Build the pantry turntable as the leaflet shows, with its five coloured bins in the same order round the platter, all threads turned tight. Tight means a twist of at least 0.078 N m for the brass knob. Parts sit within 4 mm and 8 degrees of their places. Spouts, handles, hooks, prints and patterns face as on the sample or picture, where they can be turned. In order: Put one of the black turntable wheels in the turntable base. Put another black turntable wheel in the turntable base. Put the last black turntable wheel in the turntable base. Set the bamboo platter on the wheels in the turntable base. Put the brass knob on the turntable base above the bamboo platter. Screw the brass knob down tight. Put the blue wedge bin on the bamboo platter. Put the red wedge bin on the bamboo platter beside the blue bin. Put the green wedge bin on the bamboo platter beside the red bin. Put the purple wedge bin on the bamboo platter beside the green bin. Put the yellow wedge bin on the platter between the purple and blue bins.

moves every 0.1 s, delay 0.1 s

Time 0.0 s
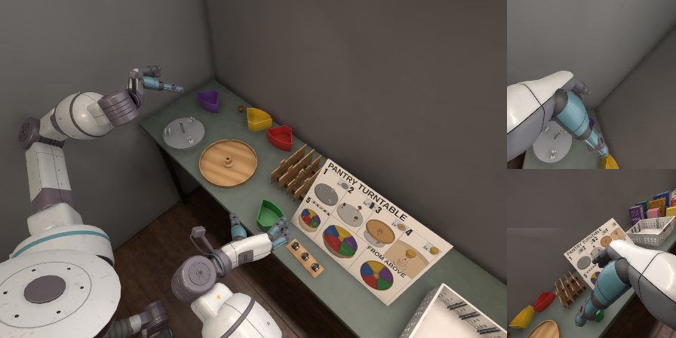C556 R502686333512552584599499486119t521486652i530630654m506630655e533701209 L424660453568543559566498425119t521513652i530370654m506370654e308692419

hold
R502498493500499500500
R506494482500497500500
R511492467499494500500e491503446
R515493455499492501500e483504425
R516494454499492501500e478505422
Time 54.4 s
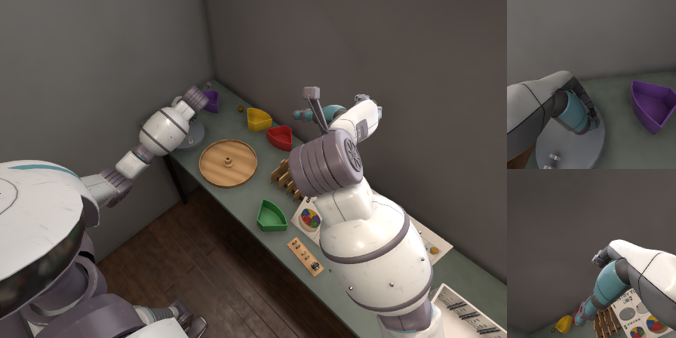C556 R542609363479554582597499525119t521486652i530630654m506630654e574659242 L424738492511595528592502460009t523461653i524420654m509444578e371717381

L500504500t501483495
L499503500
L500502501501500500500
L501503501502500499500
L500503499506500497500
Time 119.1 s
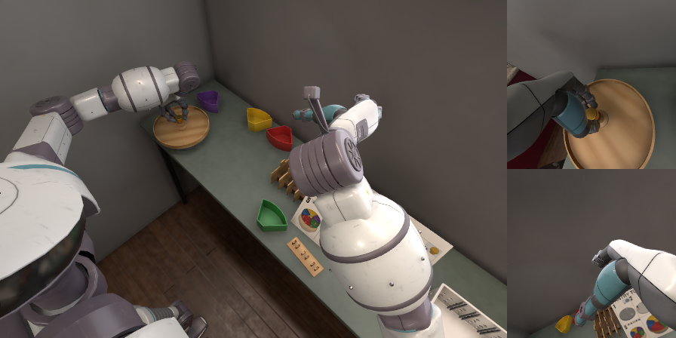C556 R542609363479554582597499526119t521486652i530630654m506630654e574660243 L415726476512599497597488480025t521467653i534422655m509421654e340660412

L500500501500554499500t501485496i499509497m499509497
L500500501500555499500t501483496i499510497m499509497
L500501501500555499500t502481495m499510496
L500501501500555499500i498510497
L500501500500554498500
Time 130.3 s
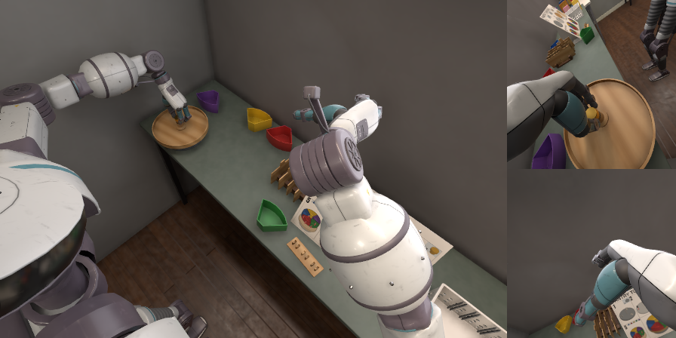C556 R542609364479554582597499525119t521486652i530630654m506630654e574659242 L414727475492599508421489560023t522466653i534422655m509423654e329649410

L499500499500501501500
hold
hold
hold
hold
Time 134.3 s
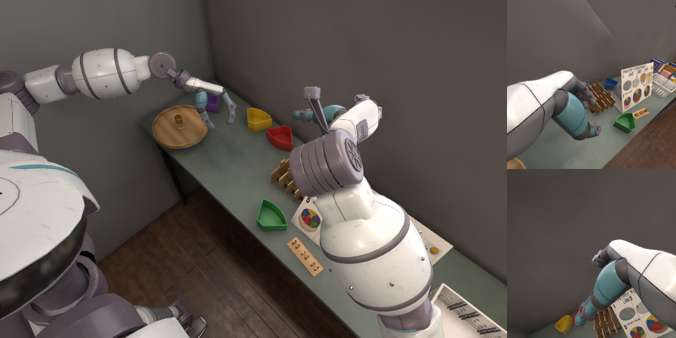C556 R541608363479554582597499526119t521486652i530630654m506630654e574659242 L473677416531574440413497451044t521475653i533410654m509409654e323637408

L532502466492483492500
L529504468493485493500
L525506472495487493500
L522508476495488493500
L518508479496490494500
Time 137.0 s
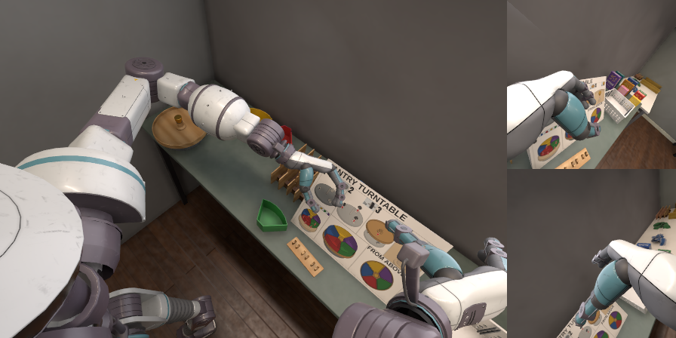C556 R574609282527554580595499469119t521486652i530630654m506630654e533659162 L552680337521558421403500474044t521475653i533410654m509409654e423647438

B500500468
B500500480
hold
hold
L501498501i500499500 B500500500
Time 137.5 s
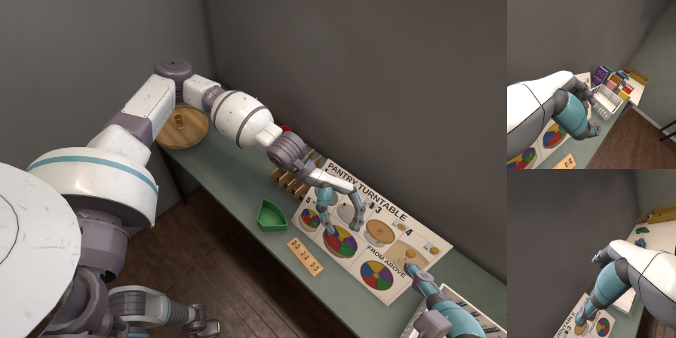C556 R575609269534554577592499461119t521486652i530630654m506630654e526659155 L557680326514558420402500482044t521475653i533410654m509409654e434647437

L509490500502502500500t500497500i500503500m500504500
L519481499505503501500t500496500i500505500m500505500
L533476501507505501500t500496500i500504500m500505500
L544476505508506501500t500496500i500504500m500505500
L549480510509506501500t500496500i500504500m500505500
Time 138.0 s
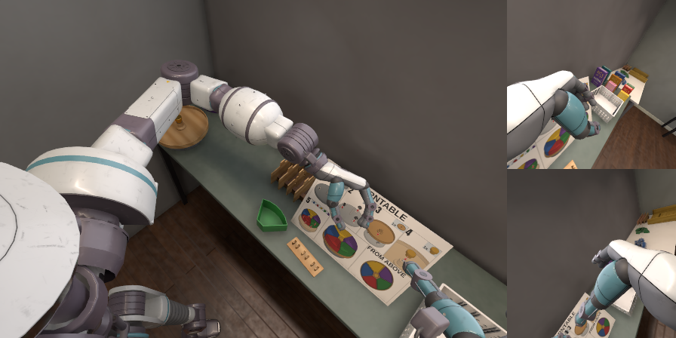C556 R575609269534554577592499461119t521486652i530630654m506630654e526659154 L567672327509564424401500488036t521471653i533414654m509415654e448651434

L550485515509506501500
L548490522509506500500t500496500i500503500
L545495527509506500500t500498500i500501500m500501500
L540503533509506500500t501491498i500503499m499504498e529499488
L535510538509506499500t500499500i500500501m499500500e522498490
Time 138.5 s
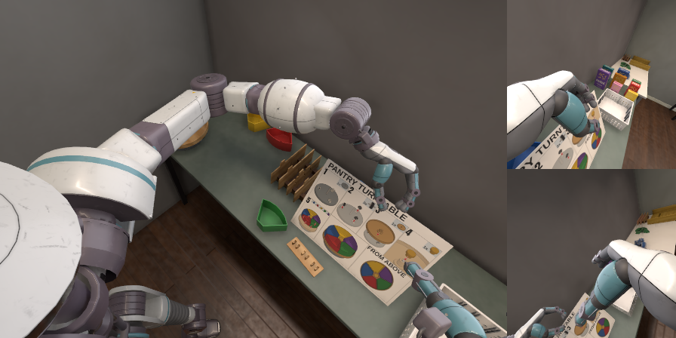C556 R575609269534554577592499461119t521486652i530630654m506630654e526659154 L593667338499576434400499500027t522466653i533419654m509419654e469654425

L528517541509506499500t500496499i500502500m500502500e515500492
L522523542509506499500t499503501i500499501m500498501e511501494
L516530541510505499500
L511534538510505498500
L507537534510506498500
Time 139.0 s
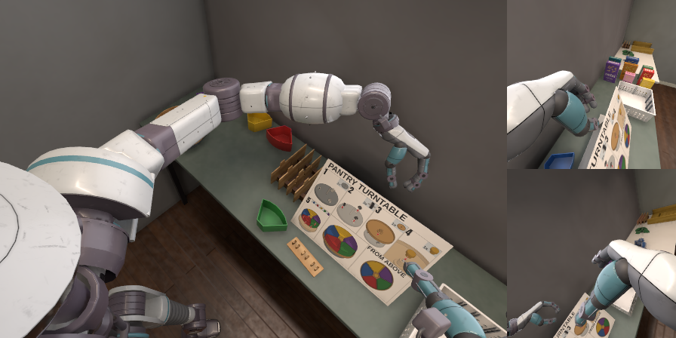C556 R575609269534554577592499461119t521486652i530630654m506630654e526659154 L605680361493585448401499512025t521465653i533419655m509419654e475655422

L503543530509506498500
L501547525509506498500
L500549521509506498500
L499550514509506498500e499510496
L499549509509506498500e499510496
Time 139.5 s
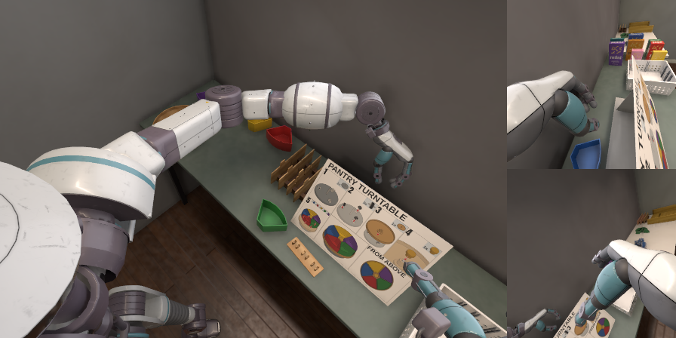C556 R575609270534554577592499461119t521486652i530630654m506630654e526659154 L607705376491593464403500524025t521465653i533419655m509419654e475662420

L499540505507505498500e500510496
L499530501505503498500
L500514500503501499500
hold
hold
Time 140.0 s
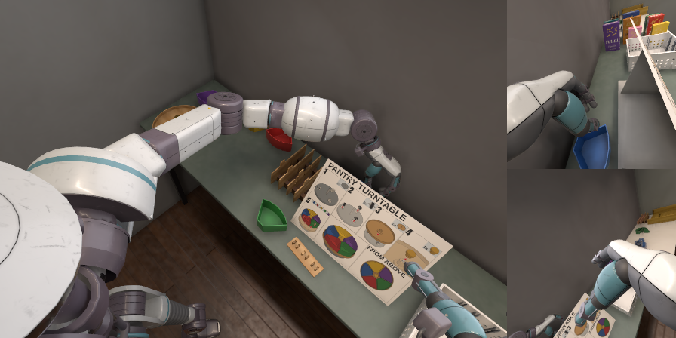C556 R575609269534554577592499461119t521486652i530630654m506630654e526659154 L606721378492596474405500530025t521465653i533419655m509419654e475665418

hold
hold
hold
hold
L500508503
L500516506
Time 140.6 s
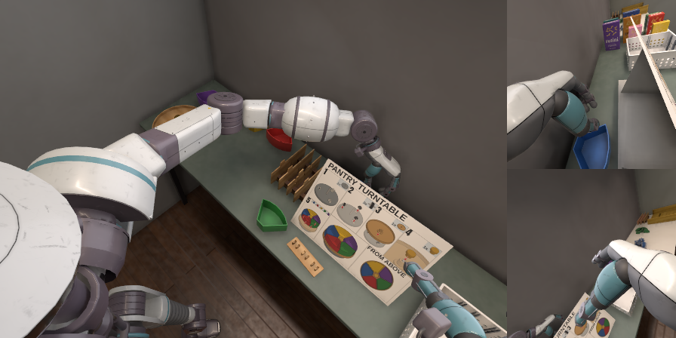C556 R575609269534554577592499461119t521486652i530630654m506630654e526659154 L606722379492596474405500530025t521465653i533419655m509419654e475665418

L500520507
L501518508500499499500
L500518507
L499519506500499500500
L500517504
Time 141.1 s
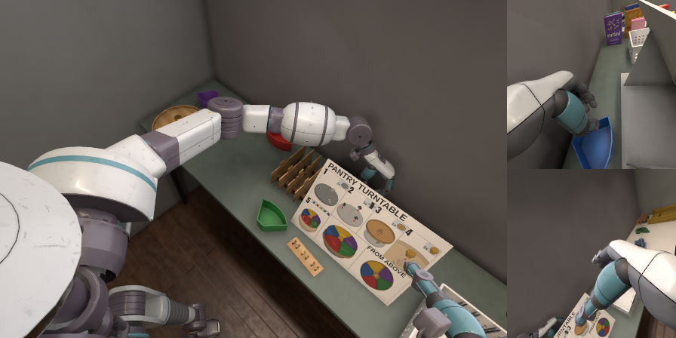C556 R575609269534554577592499461119t521486652i530630654m506630654e526659154 L606732382492596474404500529025t521465653i533419655m509419654e475670416

L500516501t500498500i500503500m500501500
L500517500t500495500i500506500m500505500
L500517499i500506499
L500514500t500496500i500506499m500505500
L500511500t500496500i500506500m500505500
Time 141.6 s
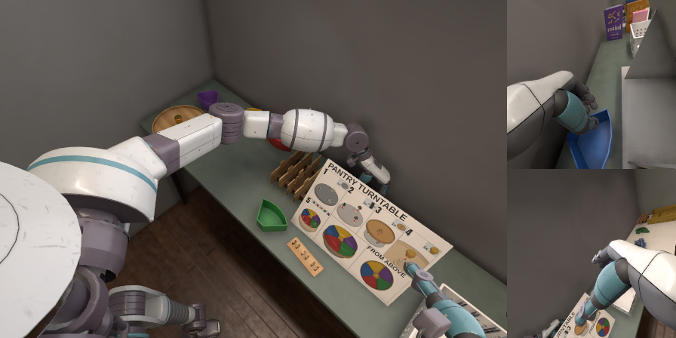C556 R575609269534554577592499461119t521486652i530630654m506630654e526659154 L606741383492596473404500529015t521460653i533425654m509424654e475673414

L500507500t500496500i500504500m500505500
L500504500t500496500i500504500m500505500
L500501500t500496500i500505500m500505500
Lt500496500m500505500
Lt500496500i500505500m500505500
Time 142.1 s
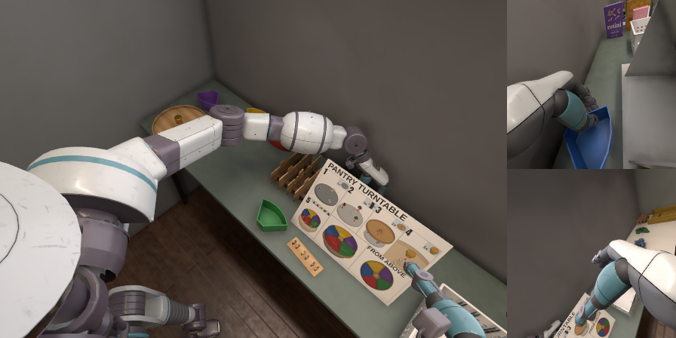C556 R575609269534554577592499461119t521486652i530630654m506630654e526659154 L606743383492596474404500529002t522455653i534432655m509432655e475674414

Lt500499500i500501500m501500500
Lt501489496i499505497m500504497
Lt502479492i498510496m499508495
L500499500t503472488i497513494m498513493
L500491500t503474489e500493504
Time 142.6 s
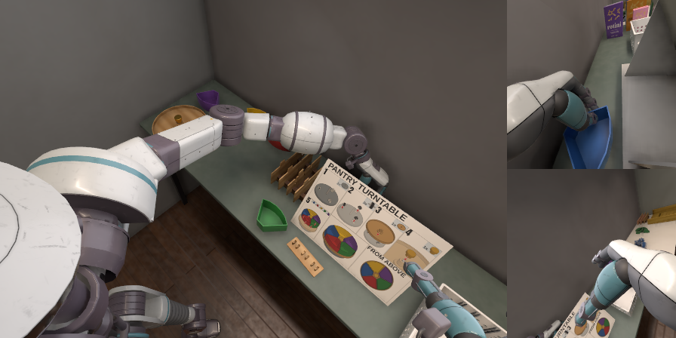C556 R575609269534554577592499461119t521486652i530630654m506630654e526659154 L606743383492596474404500529000t522452653i534434654m509433654e475674414

L500481500t503474489i497514494
L500468500
L499460501
L495454500
L489452500
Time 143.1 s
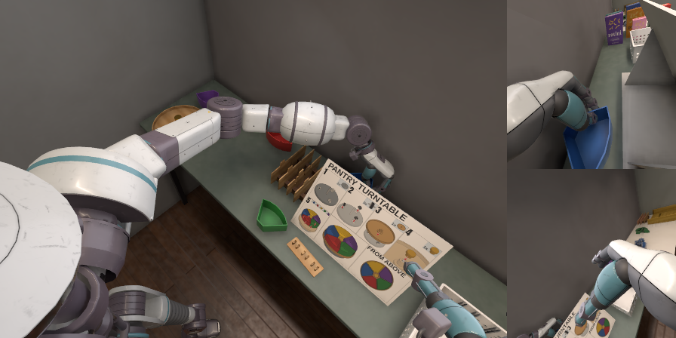C556 R575609269534554577592499461119t521486652i530630654m506630654e526659154 L605726383493596474404500529000t521452653i535435654m508433654e473667418

L483451503e484476518
L476454508
L469463517500502501500
L463475526499503501500
L460485533499503500500
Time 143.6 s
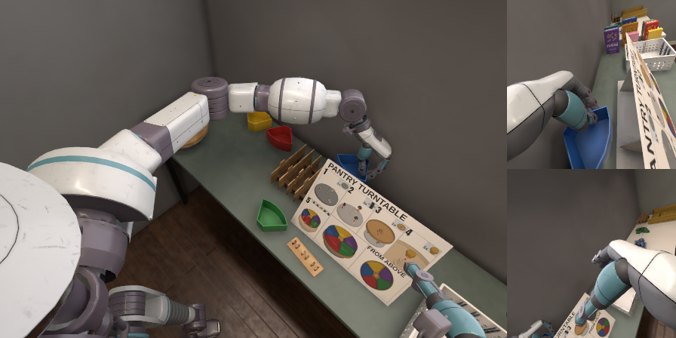C556 R575609269534554577592499461119t521486652i530630654m506630654e526659154 L591704389492596475405500531000t521452653i535435654m508433654e460655429

L459492536499504500500
L457495535499505501500
L456496533499507501500
L454495529500509501500
L452495526500512501500
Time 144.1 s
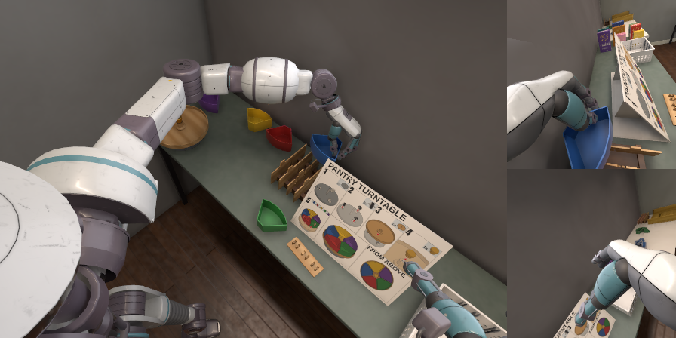C556 R575609270534554577592499461119t521486652i530630654m506630654e526659154 L568700407489596475409500541000t521452653i535435654m508433654e439645437

L450496523499514501500
L449497520499516501500
L449497519500517501500
L449497518500517501500
L449496518499517501500
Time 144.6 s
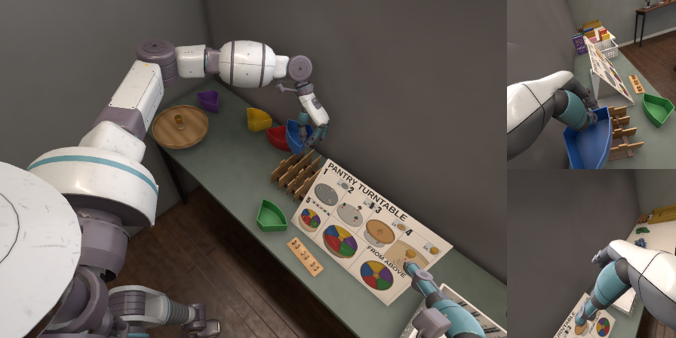C556 R575609270534554577592499461119t521486652i530630654m506630654e526659154 L540698418483596480424500565000t521452653i535435654m508433654e422630440

L448496518499517501500
L448497518500517501500
Re500499500 L448498518500516501500t504473489i495514494e479473498
L449498518499515501500
L449498519499515501500
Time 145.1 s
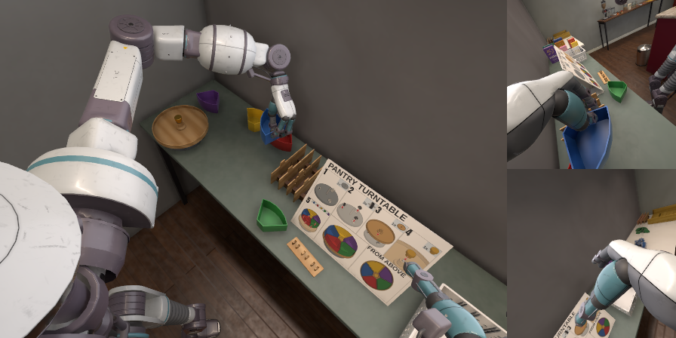C556 R575609269534554577592499461119t521486652i530630654m506630654e526659154 L512696427478596486447500585000t521452653i533434654m508433654e410613440

L448499520500515501500
L449499520500515501500
L449499520500514501500
L449499520500514501500
L448499520500514501500
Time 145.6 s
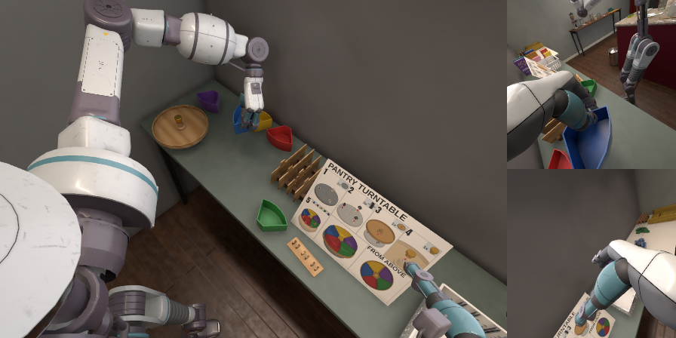C556 R575609269534554577592499461119t521486652i530630654m506630654e526659154 L484695438475596492471500596000t521452652i532434654m508433654e399599436

L448500520500513501500
L448500520500513501500
L449500520500514501500
L449500520500514501500
L449500521500514501500
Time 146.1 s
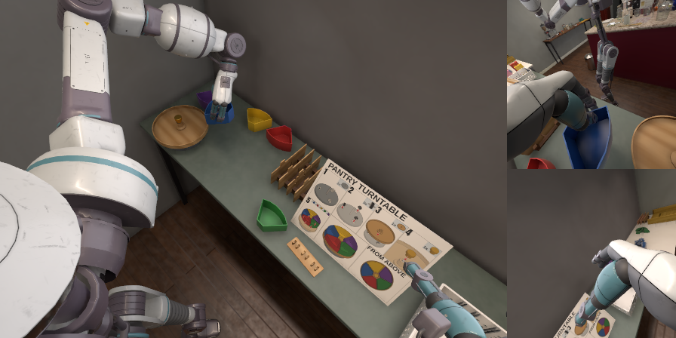C556 R575609269534554577592499461119t521486652i530630654m506630654e526659154 L456695448473596498496500600000t521452652i532434654m508433654e391589432

L449500522500514501500
L449501523501513501500
L450503525501513501500
L451505527500514501500
L453507529500514501500
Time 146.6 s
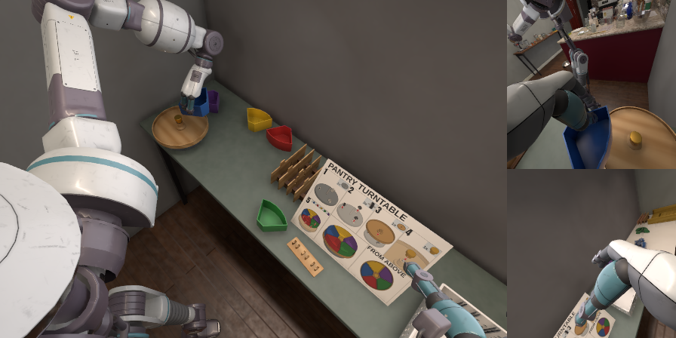C556 R575609269534554577592499461119t521486652i530630654m506630654e526659154 L429695461474596505521501598000t521452652i532434654m508433654e384582428

L455508532501513501500
L457510534501513501500e500497499
L458512534501513501500
L460516534501513501500
L464520532501512500500
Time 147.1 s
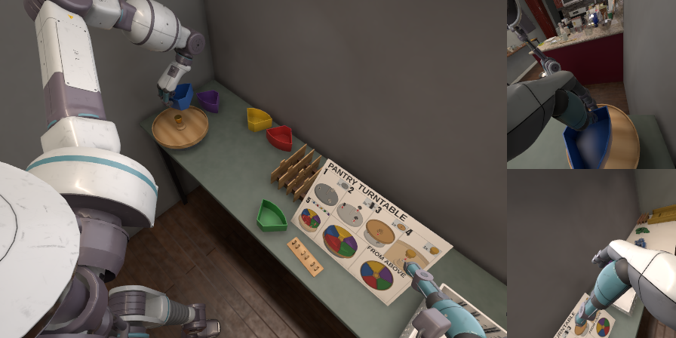C556 R575609269534554577592499461119t521486652i530630654m506630654e526659154 L406701479475596511543501590000t521452652i532434654m508433654e383583428

L474521524501510500500
L484519516501507501500
L492512508501504501500
hold
L500500500
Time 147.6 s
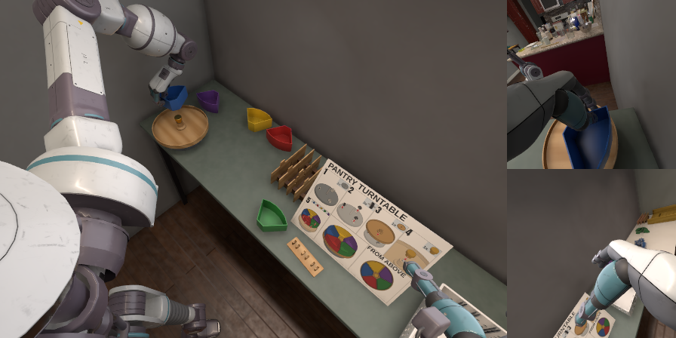C556 R575609270534554577592499461119t521486652i530630654m506630654e526659154 L398709487476596514552501585000t521452652i532434654m508433654e385586429

hold
hold
hold
hold
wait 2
L498502500500498501500
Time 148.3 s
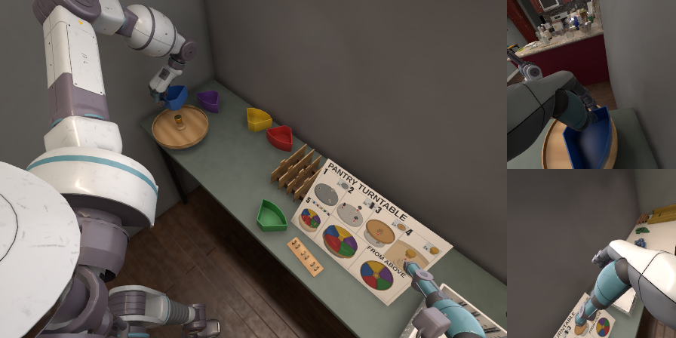C556 R575609269534554577592499461119t521486652i530630654m506630654e526659154 L399709487476596514553500585000t521452652i532434654m508433654e385586429

L497504500499496502500
L498505500499497502500
L499506500
L500509500
L500512500
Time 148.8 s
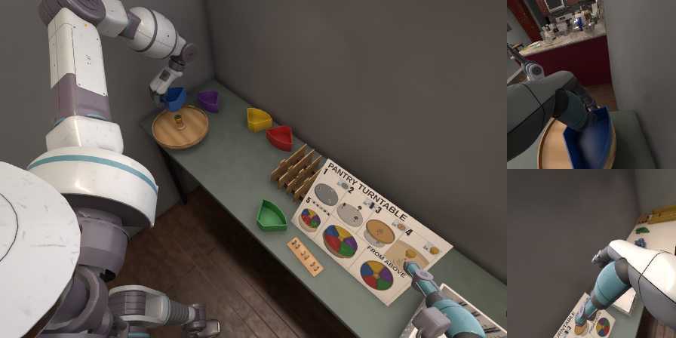C556 R575609270534554577592499461119t521486652i530630654m506630654e526659154 L397712487473596513549502587000t521452652i532434654m508433654e387589431

L500515500
L500518500
L500520500
L501520500
L501518500
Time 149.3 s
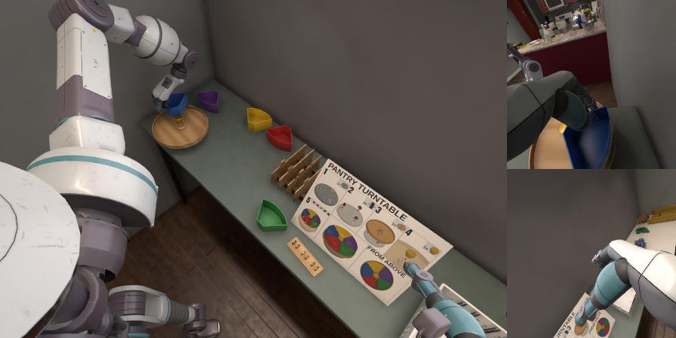C556 R575609270534554577592499461119t521486652i530630654m506630654e526659154 L397722486473596512549502587000t521452652i532434654m508433654e390595433

L500514500t503480493i498511496m500509496
L500511500t501493498i500504499m500503499
L500509500t500501500i500499500m500499500
L499505500
L500502500
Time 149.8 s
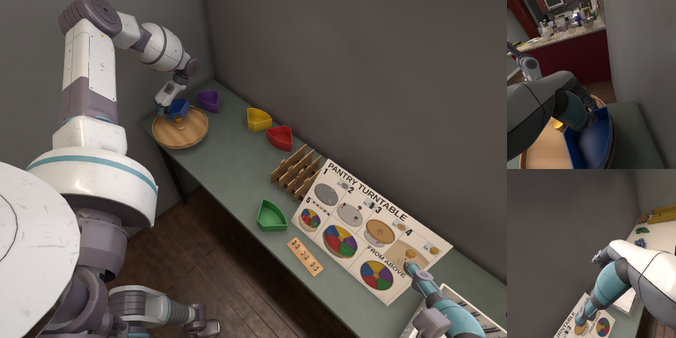C556 R575609269534554577592499461119t521486652i530630654m506630654e526659154 L397728487473596513549502587001t521454653i533433655m508432654e392599435

L500501499t500500499i500499500m500499500
Lt500502500i500497500m500497500
L500500500t500507500i500490500m500492500
Lt500511500i500488500m500489500
Li501490500m501490500
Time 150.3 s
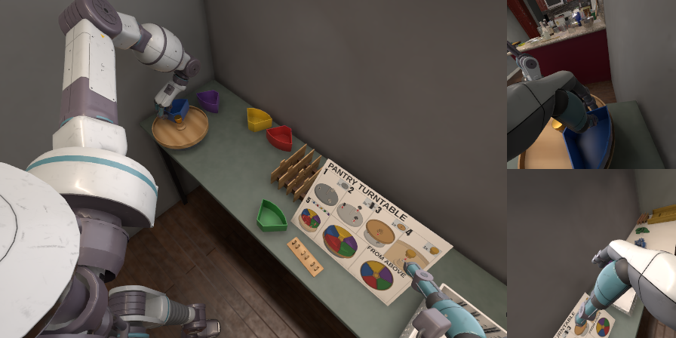C556 R575609269534554577592499461119t521486652i530630654m506630654e526659154 L397728486473596513549502587015t521460653i533424655m508424654e392599435

hold
L500499500
L500491500t501500501
L502482499500499500500
L511478498499495498500
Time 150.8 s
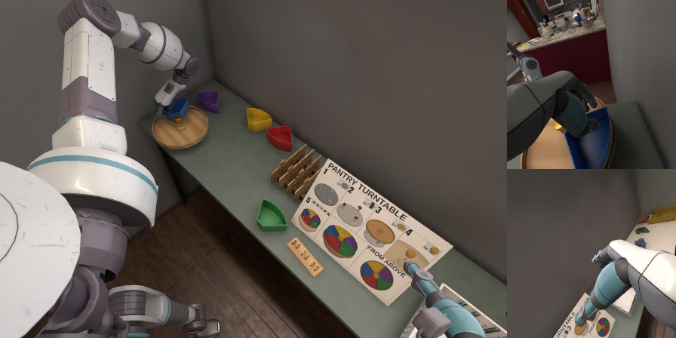C556 R575609270534554577592499461119t521486652i530630654m506630654e526659154 L398724486473596513549502587026t521465653i534419655m509419654e391596434

L523478497499490497500
L533482495498485496500
L540488494498483495500
L543493494498482494500
L544494494498482494500
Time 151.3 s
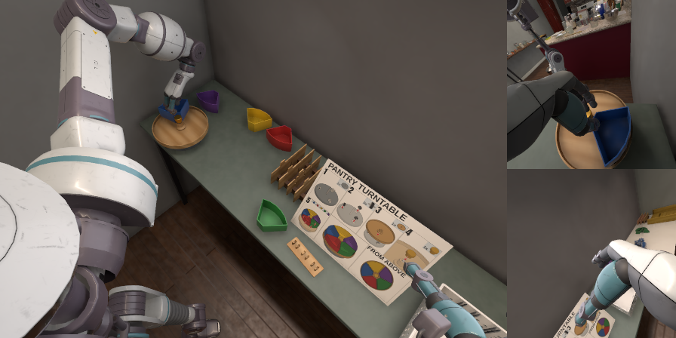C556 R575609269534554577592499461119t521486652i530630654m506630654e526659154 L416716483479598504524501597026t522465653i534419655m509419654e390597434

L544495492499482494500
L544496492500482494500
L544497492500482493500
L545498492500482493500
L545499492500482494500
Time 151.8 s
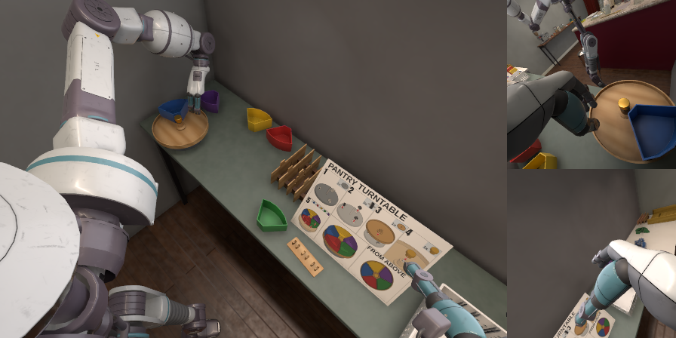C556 R575609269534554577592499461119t521486652i530630654m506630654e526659154 L440713479489599498491501600026t522465653i534419655m509419654e391601435

L545500492501482494500
L545500492501482493500
L544500491502482493500
L544500491502482494500
L544501491503482494500
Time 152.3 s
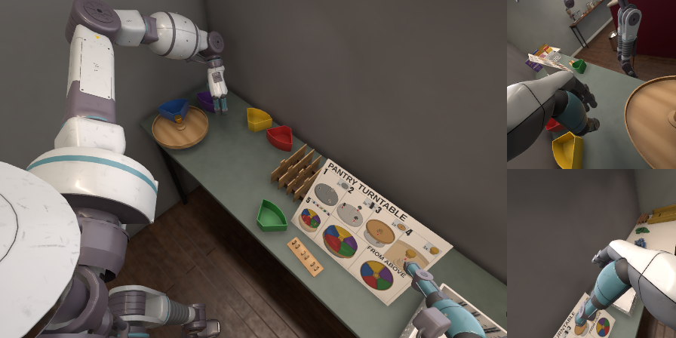C556 R575609269534554577592499461119t521486652i530630654m506630654e526659154 L465713474499600499458501591026t522465653i534419655m509419654e391603435

L545502491503482494500
L545502491503482494500
L545503491504482494500e497505500
L545503491505482495500
L545504490505482495500
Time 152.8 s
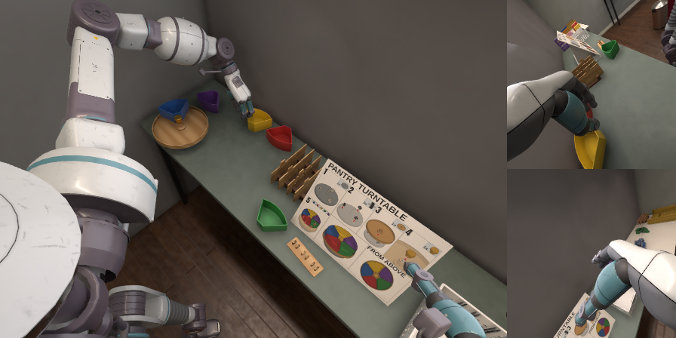C556 R575609270534554577592499461119t521486652i530630654m506630654e526659154 L490715470507600507431500572026t522465653i534419655m509419654e391604435

L546504490505482495500
L545506490505482495500
L545507490505483496500
L543509491505483497500
L541509492505484497500e518504504
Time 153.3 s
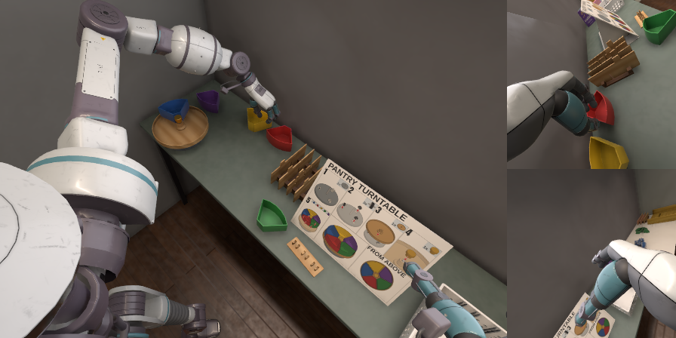C556 R575609269534554577592499461119t521486652i530630654m506630654e526659154 L514718465508598518411499545026t522465653i534419655m509418654e398605437

L535509492505486497500e517508504
L529509493505488498500e515511504
L526510494504490498500
L525509495504490498500
L521515494504490499500
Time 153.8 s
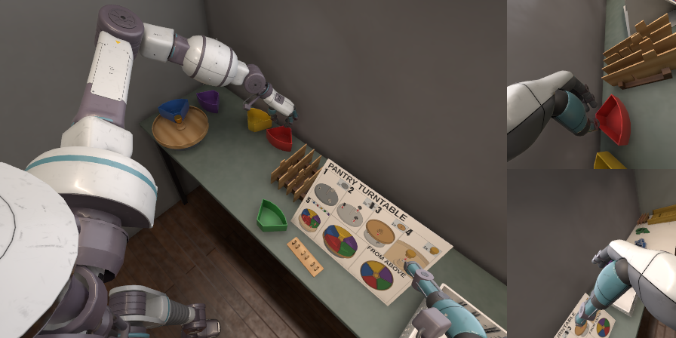C556 R575609269534554577592499461119t521486652i530630654m506630654e525659154 L530722463506596527403499524026t522465653i534419655m509418654e407611439

L520516494504490499500
L520516496504490499500
L518516496504491499500
L515516497504492499500
L509512498503494499500
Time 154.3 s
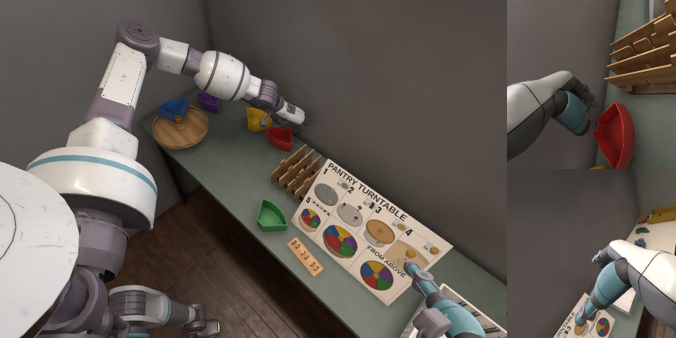C556 R575609269534554577592499461119t521486652i530630654m506630654e526659154 L539731460502594533400499507026t522465653i534419655m509418654e414622440

hold
L501501500
L500500500500500500500
hold
hold
hold
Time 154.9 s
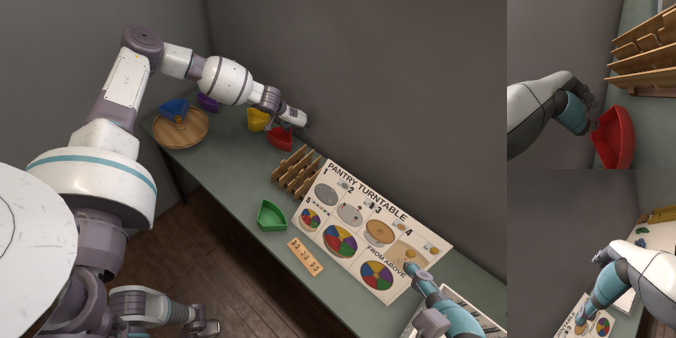C556 R575609269534554577592499461119t521486652i530630654m506630654e526659154 L540732460501594534400500504026t522465653i534419655m509418654e415624440

L499509500
L498518501t500497500i500502500m500501500
L499521501t500494500i500505500m500504500
L500518501i500505500
L500515500t500495500i500505500m500504500
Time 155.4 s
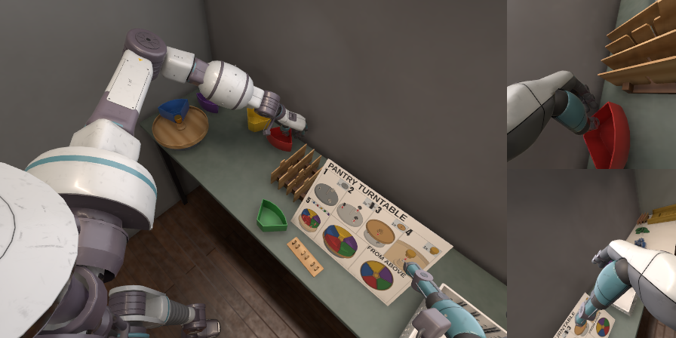C556 R575609270534554577592499461119t521486652i530630654m506630654e526659154 L540740461501594534400500504017t522460654i534423655m509422654e417628440

L500511500t500495500i500505500m500504500
L500506500t500495500i500505500m500504500
L500504500t499495500i500506500m500504500
Lt499495500i500506500m500504500
Lt500495500i500506500m500504501
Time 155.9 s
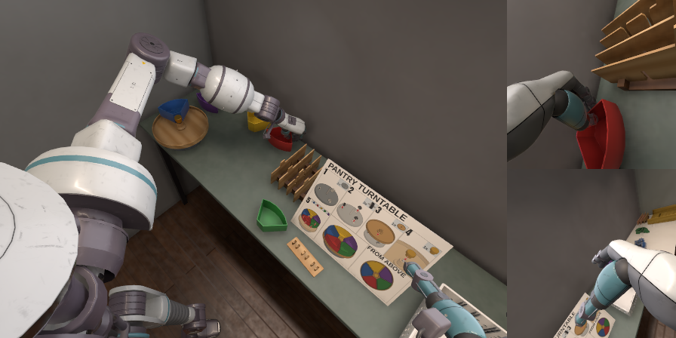C556 R575609269534554577592499461119t521486652i530630654m506630654e526659154 L540743461501594534400500504004t521453654i534431655m509427654e418630440

Lt500499499i500501499m500504500
Lt500500499m500505500
Lt501492498i499504499m500503499
Lt502480494i498510497m499506497
L500498500t503471489i497515495m499509494
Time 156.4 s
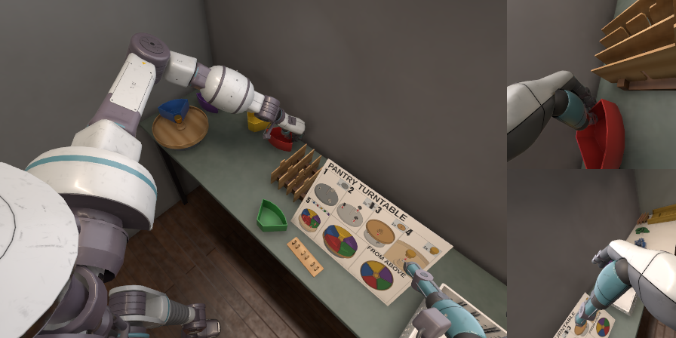C556 R575609269534554577592499461119t521486652i530630654m506630654e526659154 L540743461501594534400500504000t521451653i534433655m509431655e418630440

L499491500t504469487i496516493m499512493
L498481500500501500500
L494468500500503500500
L488459500500506500500
L478455500500508500500
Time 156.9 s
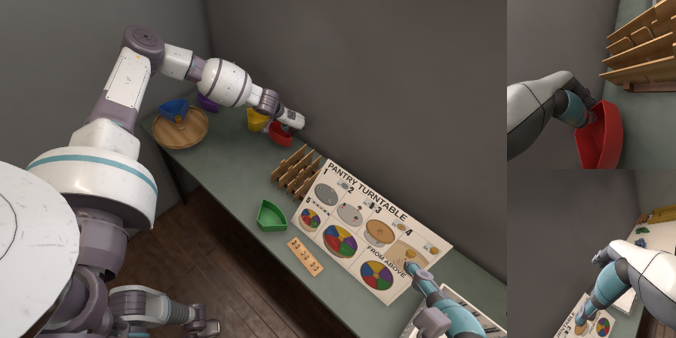C556 R575609270534554577592499461119t521486652i530630654m506630654e526659154 L537731461503594534400500509000t521450653i533433655m509431654e413620440

L468458501500508500500
L461464501499508501500
L458471501499508501500
L461477501499507500500e483452486
L465483501499506500500e476473488
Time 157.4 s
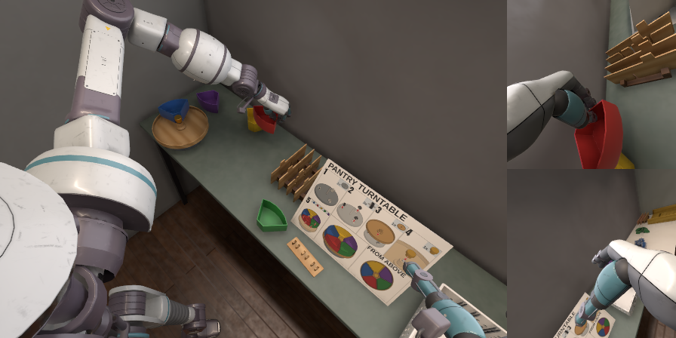C556 R575609269534554577592499461119t521486652i530630654m506630654e526659154 L518712461508594534403500524000t521450653i533433655m509431654e401591435

L466487501499505501500e467490490
L465488502500505501500e461499491
L462490501500506501500e459502490
L461491501499506500500e460503488
L459492501499506500500e460503486
